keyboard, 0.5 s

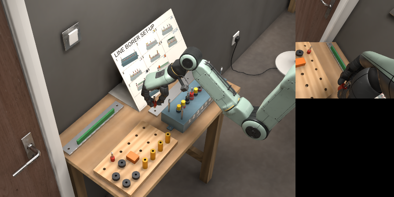R 25 1238 1132, -1 100 1, -99 -1 13, 7, tips 19 43 148, 31 69 150, 8 69 149, -14 52 67. Base. Camera 1426, 0 73 68, 100 0 0

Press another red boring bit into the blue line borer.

> d87 r1 w79 e2 x7
